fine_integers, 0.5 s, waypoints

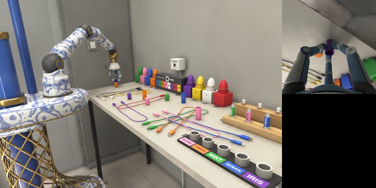R 553 318 49, 1 -1 -100, 100 -2 1, 19, tips 0 -16 147, 16 8 148, -16 8 148. Base. Camera -88 -1195 360, 48 84 -26, 86 -51 -7
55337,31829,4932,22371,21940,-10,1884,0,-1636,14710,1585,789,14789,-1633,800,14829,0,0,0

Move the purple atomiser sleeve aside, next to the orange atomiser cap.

55337,31829,4532,22386,21976,35,4834,0,-3401,14349,2780,1507,14567,-2795,1502,14599,2,-6,-1
